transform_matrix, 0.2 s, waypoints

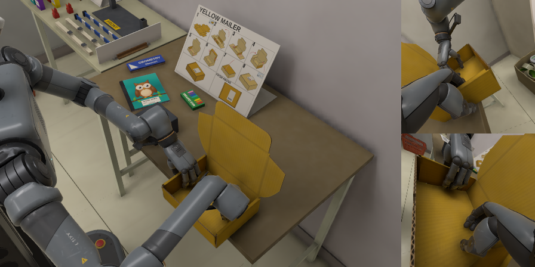R 552 -271 838, 2 -1 -100, 45 89 0, 28, tips 15 24 123, 25 66 124, 6 70 124, -15 71 121. L 475 -124 846, 5 -10 -99, -41 91 -11, 15, tips 17 -29 124, 25 -60 125, 6 -61 125, -14 -63 121. Base. Camera 231 -826 1833, 28 64 -72, 92 -40 0
right matrix: -0.891 0.453 0.023 0.552 0.453 0.892 -0.013 -0.271 -0.026 -0.001 -1.000 0.838; gripper: 0.028; thumb: 0.015 0.024 0.123; index: 0.025 0.066 0.124; middle: 0.006 0.070 0.124; ring: -0.015 0.071 0.121
left matrix: -0.913 -0.405 0.047 0.475 -0.408 0.908 -0.096 -0.124 -0.004 -0.107 -0.994 0.846; gripper: 0.015; thumb: 0.017 -0.029 0.124; index: 0.025 -0.060 0.125; middle: 0.006 -0.061 0.125; ring: -0.014 -0.063 0.121
base: 0.000 0.000 0.000

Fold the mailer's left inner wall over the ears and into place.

right matrix: -0.892 0.451 0.012 0.550 0.451 0.892 -0.010 -0.272 -0.015 -0.003 -1.000 0.822; gripper: 0.027; thumb: 0.017 0.026 0.123; index: 0.025 0.070 0.125; ring: -0.015 0.072 0.121
left matrix: -0.913 -0.406 0.044 0.476 -0.408 0.908 -0.095 -0.124 -0.002 -0.105 -0.995 0.844; gripper: 0.004; thumb: 0.017 -0.035 0.124; index: 0.024 -0.053 0.125; middle: 0.006 -0.056 0.125; ring: -0.014 -0.058 0.121
